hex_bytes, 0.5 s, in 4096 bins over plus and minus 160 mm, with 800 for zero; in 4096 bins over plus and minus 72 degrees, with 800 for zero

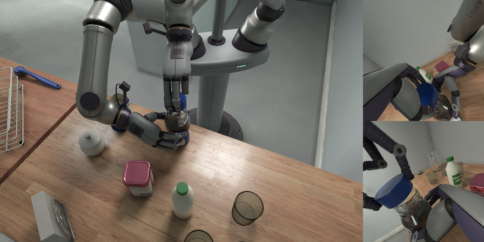R -31 569 417, 71 53 47, 52 6 -85, 68, tips 16 6 137, 26 92 138, 6 89 138, -15 85 134. L -28 458 433, 3 98 -18, 5 18 98, 55, tips 16 -17 137, 26 -88 138, 5 -88 138, -11 -28 71. Camera 654, -2 79 61, 100 2 0

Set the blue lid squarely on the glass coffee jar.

8008008008008008007F580080080080080080080080080080080080080180E86B8327FB7B69E2800800800800800800800800800800800800
